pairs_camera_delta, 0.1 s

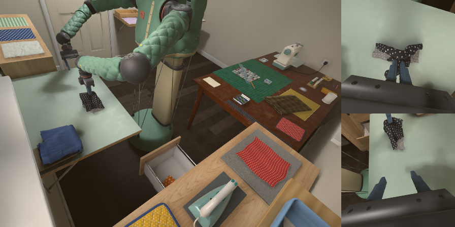R -704 -338 1251, 30 94 17, -77 34 -54, 66. L -532 -141 1117, -17 71 69, 61 62 -49, 9. Base. Camera 1663, 16 -71 -69

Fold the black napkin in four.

R: position x=+0 y=+0 z=+0 | L: position x=+3 y=-11 z=-11 rotation rx=+0.0 ry=+0.1 rz=-0.1 grip=-3 | base forward=+0 left=+0 turn_left=+0.0
